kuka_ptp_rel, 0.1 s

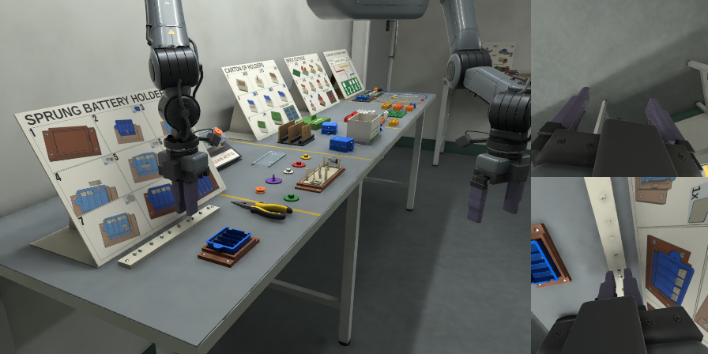R joints 6 91 -60 94 -36 -2 144, 225 -601 43, 0 0 -100, -79 -62 0, 16. L joints 26 -10 -24 61 -43 -87 69, 494 -18 37, 0 0 -100, 0 -100 0, 94. Torso joints 533. Base. Camera 1026 -761 400, -86 37 -34, 40 92 -1

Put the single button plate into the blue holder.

R: PTP_REL {A1 -0.02, A2 -0.37, A3 0.00, A4 -0.45, A5 0.03, A6 -0.02, A7 -0.23}
L: PTP_REL {A1 0.03, A2 -0.02, A3 -0.04, A4 -0.06, A5 0.04, A6 0.04, A7 0.00}
